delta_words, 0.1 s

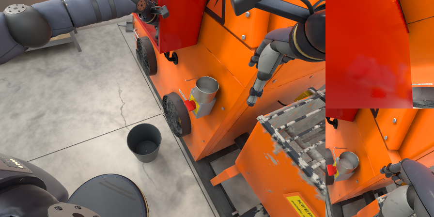R 197 235 236, 0 100 0, 37 0 93, 96, tips 15 -12 123, 21 106 124, 4 106 125, -13 107 122, -28 104 102. L 23 409 624, 13 99 -8, -65 3 -76, 8, tips 17 -31 106, 18 -63 108, 6 -43 74, -10 -40 66, -21 -39 60. Camera 1406, 1 83 56, 100 -2 0

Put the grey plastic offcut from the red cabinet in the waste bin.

R left 1 L down 3 tipaway 0 close 1t500500500i499500500m500500500r500500500l500500500
